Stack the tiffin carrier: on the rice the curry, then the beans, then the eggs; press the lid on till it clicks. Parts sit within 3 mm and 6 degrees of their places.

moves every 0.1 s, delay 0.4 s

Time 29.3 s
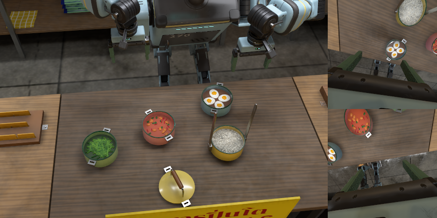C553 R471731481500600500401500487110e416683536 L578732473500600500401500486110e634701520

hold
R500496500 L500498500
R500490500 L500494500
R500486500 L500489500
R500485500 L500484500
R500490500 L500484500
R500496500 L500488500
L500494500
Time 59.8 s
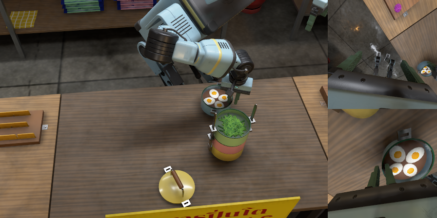C553 R569780471500600500403500525009e499694461 L649724527500600500432500427110e661698598

hold
R500495500500498500500
R500488500500495500500e495501500
R500475500500490500500
R499464501500486501500
R499459502500483501500
R499458504500482501500
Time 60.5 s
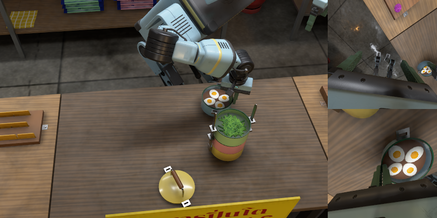C553 R569779471501600500403501523004e498694461 L649724527500600500432500427110e661698598

R498459505500481501500
R497461507500481501500
R497463510500482501500
R497464511500482500500
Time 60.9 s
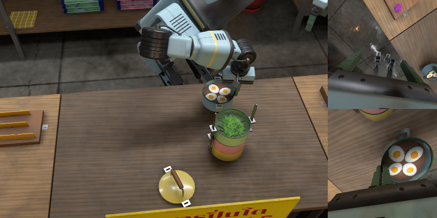C553 R569765471501600500400501504004e494693463 L649724527500600500432500427110e661698598

R496464511500481500500
R496464511500481501500e500495505
R496464512499481501500e502494505
R496465511499481501500
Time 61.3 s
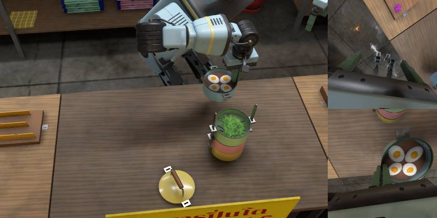C553 R568746475500600500404500472004e491689467 L649724527500600500432500427110e661698598

R496468507500482501500
R496472502500482501500
R496477496499481501500
R496481491499481500500
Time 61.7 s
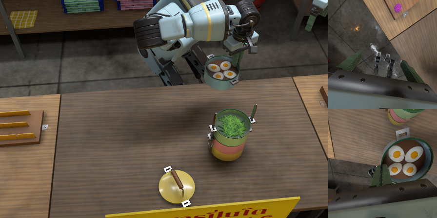C553 R567732479501600500414501448004e491687468 L649724527500600500432500427110e661698598

R496486485500482500500
R495491480500482501500
R495496475499481501500
R496499471499481501500
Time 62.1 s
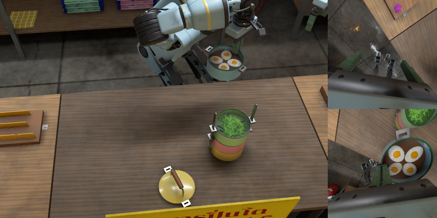C553 R565720480500600500433500426004e491685470 L649724527500600500432500427110e661698598

R496500469499482500500
R495500468499481500500e497506496
R495499468499481501500e496500501
R495499469499481501500e498499501
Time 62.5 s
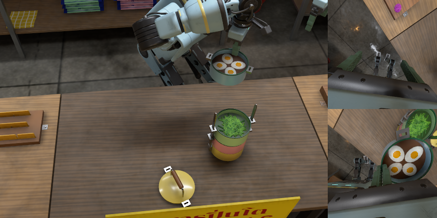C553 R563716472500600500457501410004e491688467 L649724527500600500432500427110e661698598

R496500470499482500500e499499502
R496500469499482500500e500500501
R496499471499482500500e502499500
R496499474499484500500e502498501
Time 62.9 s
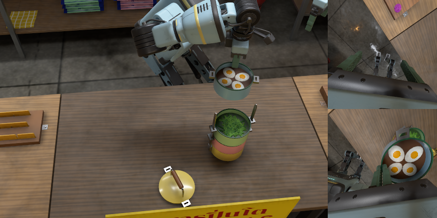C553 R560717458500600501485501401004e489691465 L649724527500600500432500427110e661698598

R497500481498489500500e502499500
R499499489498493500500e502500499
R500498495e501500500
hold
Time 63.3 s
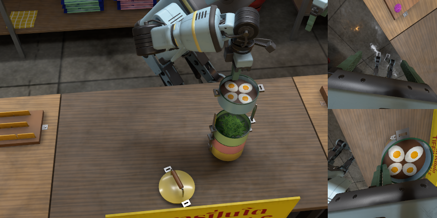C553 R558717444500600501513501401004e490691465 L649724527500600500432500427110e661698598

R500499500499500500500
hold
hold
R499504501
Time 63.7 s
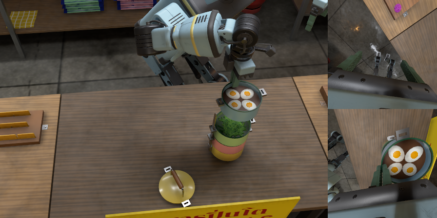C553 R557717438500600500525500403004e491691464 L649724527500600500432500427110e661698598

R497511502499501499500
R497521502499502499500
R498528501
R499526500
R499519500499500500500
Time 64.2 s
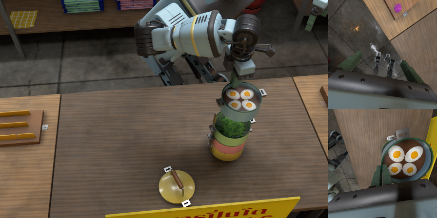C553 R557718439500600500525500403004e490692464 L649724527500600500432500427110e661698598

R500514501
R500513501
R500515500
R500517499
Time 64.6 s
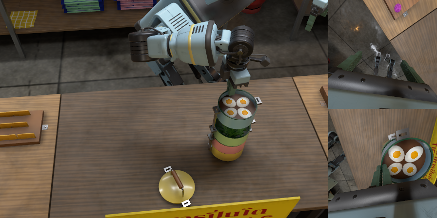C553 R556730439501600500523500403004e485697462 L649724527500600500432500427110e661698598

R500514499
R500509500
R500504501
hold
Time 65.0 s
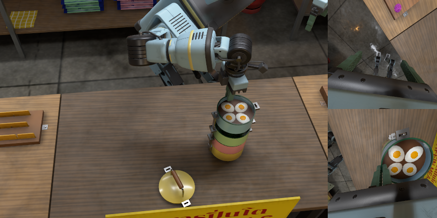C553 R556736439500600500523500403004e484699461 L649724527500600500432500427110e661698598

R500501500
hold
R500499500
hold
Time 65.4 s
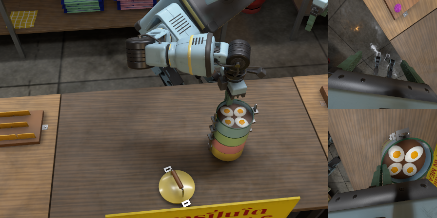C553 R556741439500600499523499403004e483701460 L649724527500600500432500427110e661698598

hold
hold
R500500500500500500520
hold
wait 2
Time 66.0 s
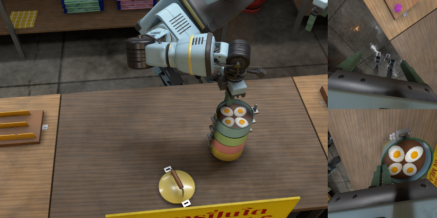C553 R556741439500600500523500403004e483701460 L649724527500600500432500427110e661698598

hold
R500496500
R500490500
R499479499500501500500
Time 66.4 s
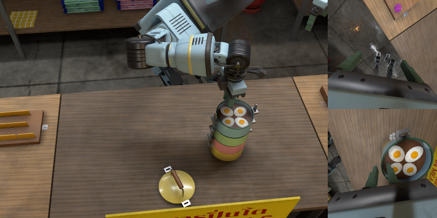C553 R556741439500600500523500403024e483701460 L649724527500600500432500427110e661698598

R497468497500502500500
R490468487500507500500
R481475476500512500500e499490507
R475486468500516500500e495493506
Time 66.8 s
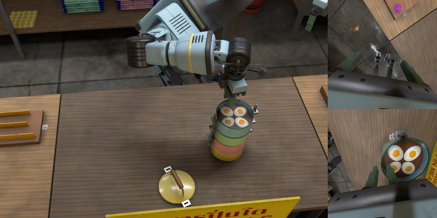C553 R556738439500600500523500403024e483700461 L649724527500600500432500427110e661698598

R474495466500517500500e495494506
R474500465500518500500e496497504
R474500465500518500500
R473501465500518500500
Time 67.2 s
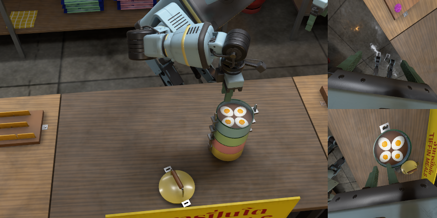C553 R548725430500600500506500400024e483695464 L649724527500600500432500427110e661698598

R474503467499517500500
R477507469499517500500
R479511471500517501503
R480517472500518501500
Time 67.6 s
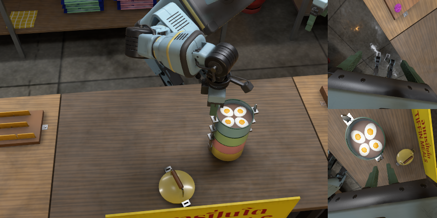C553 R536725415501600500479501402024e482695464 L649724527500600500432500427110e661698598

R482521475500518500505
R484526479500517500500
R486530481499517500503
R487535482499518500500
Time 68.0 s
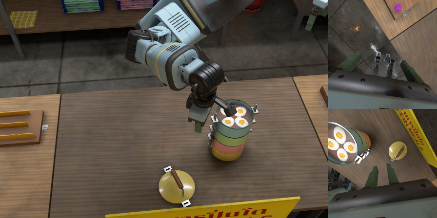C553 R527729403500600500457500410027e483697463 L649724527500600500432500427110e661698598

R488538484500518500503
R489540485500517500500
R489539485500517499503
R490536486500516499500
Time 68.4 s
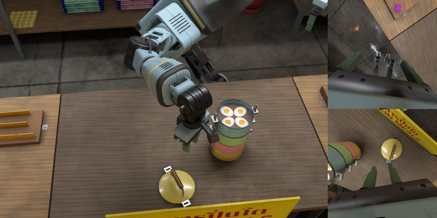C553 R519743393500600500431500427033e482704459 L649724527500600500432500427110e661698598

R491532487500514500500
R493524491500511500500
R496515494500507500500
R498507497499503500500
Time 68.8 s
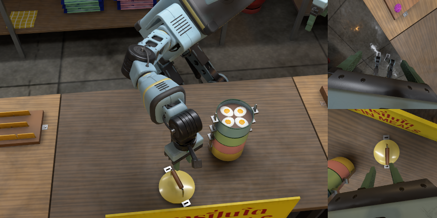C553 R514760387500600500415500448039e480711456 L649724527500600500432500427110e661698598

R500502499499501500500
hold
hold
hold
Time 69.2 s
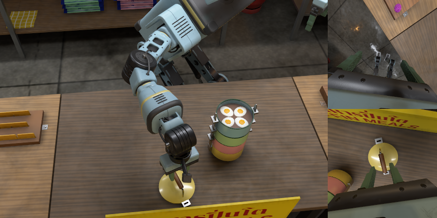C553 R512768384500600500409500458039e481714455 L649724527500600500432500427110e661698598

R499504501
R499510502
R499519501501500500500
R499525501
R500529501
R500528500
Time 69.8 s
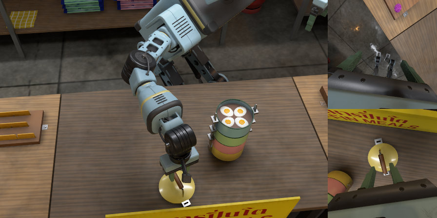C553 R512769384500600499409500458039e480715455 L649724527500600500432500427110e661698598

R500521500
R500512500
R500505500
hold
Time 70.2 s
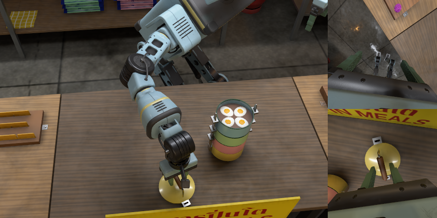C553 R511781384500600500409500458039e479719454 L649724527500600500432500427110e661698598

R500500500
R500500500500500500461
hold
hold
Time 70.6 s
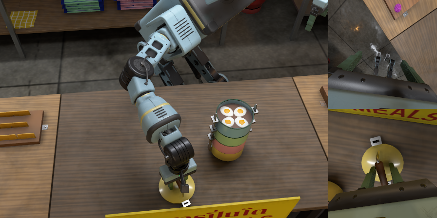C553 R511785384500600500409500458039e478720453 L649724527500600500432500427110e661698598

hold
hold
hold
R500494500500498500500
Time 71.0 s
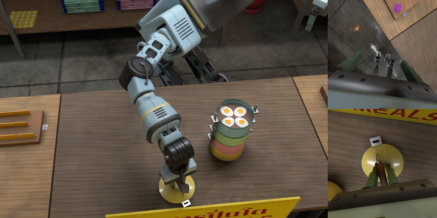C553 R511785384500600500409500458015e478720454 L649724527500600500432500427110e661698598

R500485500500496500500
R501472500500493500500
R501460501500489500500
R503452503500486500500
R505448504500484500500
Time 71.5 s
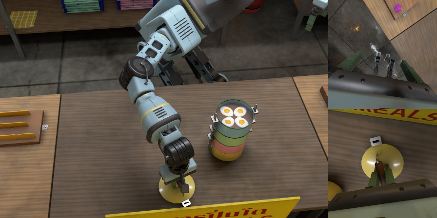C553 R511784384500600500410500456015e478719454 L649724527500600500432500427110e661698598

R508448506500483500500
R510449508500482501500
R512450509499482501500
R513451510500482500500
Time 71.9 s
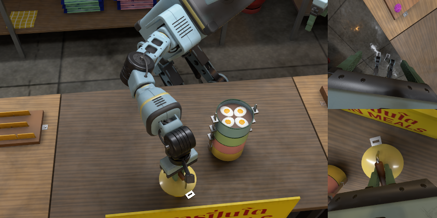C553 R512766385500600500419500441015e481713455 L649724527500600500432500427110e661698598

R515452511500482500500
R517456512500482500500
R520464515500482500500
R525473518500482501500
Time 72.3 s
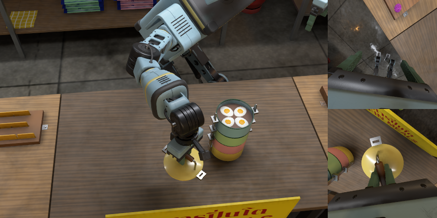C553 R517743388500600500439500421015e487704457 L649724527500600500432500427110e661698598

R530483522500482501500
R535491526500482500500
R538497528500482500500
R540500529500482500500
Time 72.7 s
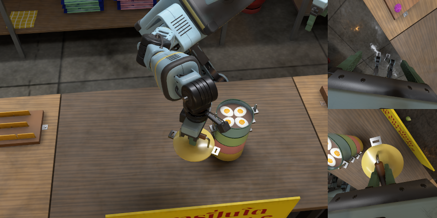C553 R524726393500600500460500409015e494698459 L649724527500600500432500427110e661698598

R541502529500482499500
R540502529500482499500
R537502527501483500500e514492504
R533502523501485500500
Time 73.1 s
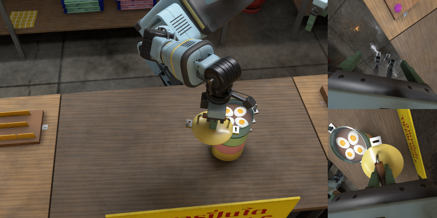C553 R539722404499600500487500401015e496694461 L649724527500600500432500427110e661698598

R524501517500489500500
R514500510500494500500
R506500505
R502500501500499500500
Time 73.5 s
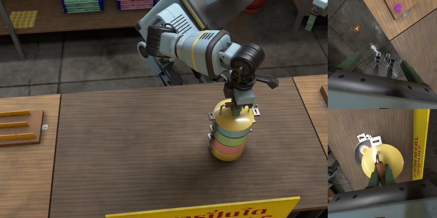C553 R559723417500600500517500401015e502690463 L649724527500600500432500427110e661697598

hold
hold
hold
R495501503
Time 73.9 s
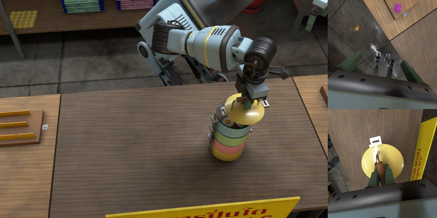C553 R565723421500600500525500403015e504690464 L649724527500600500432500427110e661698598

R491503506
R488507507501500499500
R487510507
R491512505
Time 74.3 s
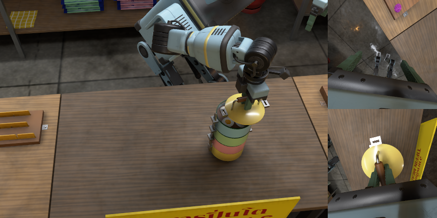C553 R564723422500600500525500403015e503690464 L649724527500600500432500427110e661698598

R497511502
R500512500
R501513500
R500511500
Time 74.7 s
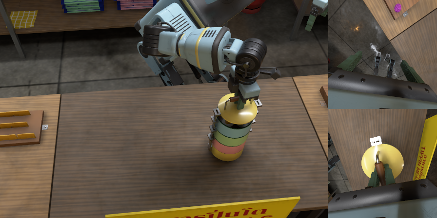C553 R559727424501600501525501403015e495692463 L649724527500600500432500427110e661698598

R499509500
R500509500
R500512500
R500516499
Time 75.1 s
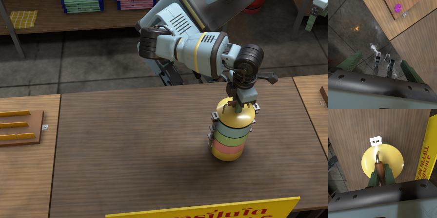C553 R559732425500600501525501403015e494693462 L649724527500600500432500427110e661698598

R499517499
R499516500
hold
hold
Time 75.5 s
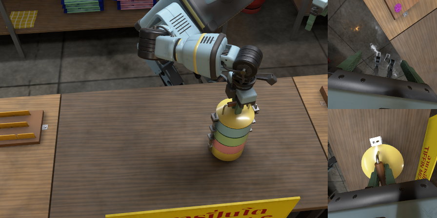C553 R560734425501600500525500403015e493694462 L649724528500600500432500427110e661698598

R499512499
R499507499
R499502500
R499499500
R499498500
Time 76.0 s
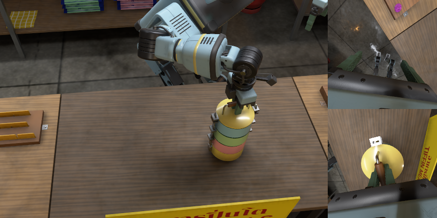C553 R560734425501600500525500403015e493694462 L649724528500600500432500427110e661698598

hold
hold
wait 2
R500500500500500500500
hold
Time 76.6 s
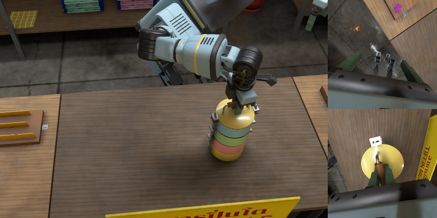C553 R559734425501600501525500403015e493694462 L649724527500600500432500427110e661698598

hold
hold
R500500500500500500525
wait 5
R500498500
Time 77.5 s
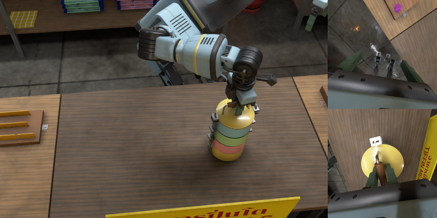C553 R559734425501600501525500403038e493694462 L649724527500600500432500427110e661698598

R499492500
R499484500500500501500
R500474500
R500466503
R498462509499500500500
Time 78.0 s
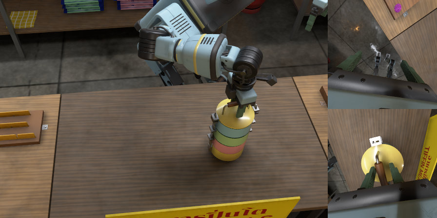C553 R559733424501600501525501403040e493694462 L649724527500600500432500427110e661698598

R496466519
R494479533
R492490543
R491495546
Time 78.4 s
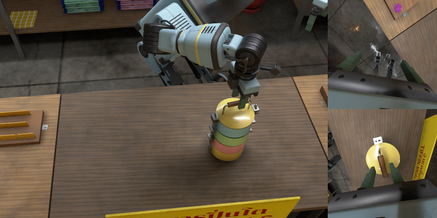C553 R559720425500600501525501403040e497690464 L649724527500600500432500427110e661698598

R492496545
R493497540
R494497533
R496498522
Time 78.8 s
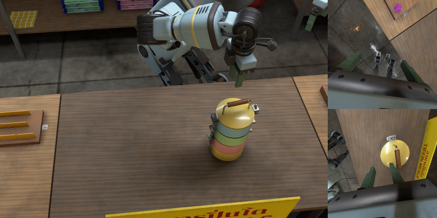C553 R557712441501600500525500403040e492685469 L649724527500600500432500427110e661698598

R498499512
hold
R500501501500501501500
hold
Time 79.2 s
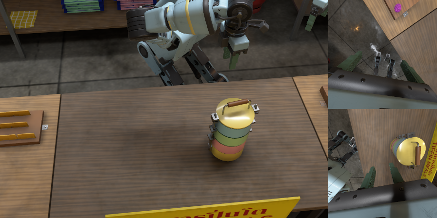C553 R554710457501600499525499403040e484684473 L649724527500600500432500427110e661698598

R500500500500500500500
hold
hold
hold
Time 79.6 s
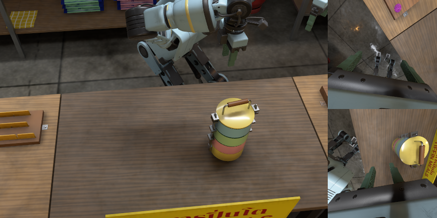C553 R554710459500600500525500403040e484683474 L649724527500600500432500427110e661698598

hold
hold
hold
hold
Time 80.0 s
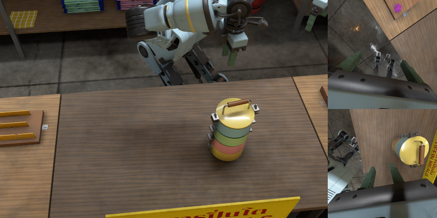C553 R554710459500600500525500403040e484683474 L649724527500600500432500427110e661698598

hold
hold
hold
hold
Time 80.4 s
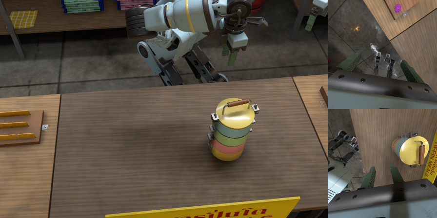C553 R554710459500600500525500403040e484683474 L649724527500600500432500427110e661698598

hold
hold
hold
hold
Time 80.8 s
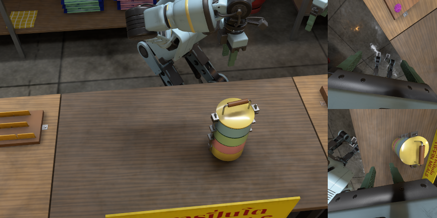C553 R554710459500600500525500403040e484683474 L649724527500600500432500427110e661698598

done
